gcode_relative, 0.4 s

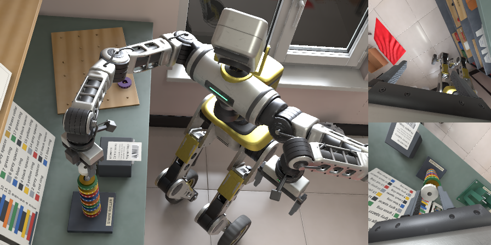R 568 -89 265, 0 0 -100, -5 100 0, 41. L 260 338 285, 0 0 -100, 0 -100 0, 110. Base. Camera 917 488 1323, -50 -37 -78, -69 72 9

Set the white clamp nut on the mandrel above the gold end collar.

T1 G91 G1 X4.9 Y5.9 Z-1.4 A0.0 B0.0 C0.0 S30.8
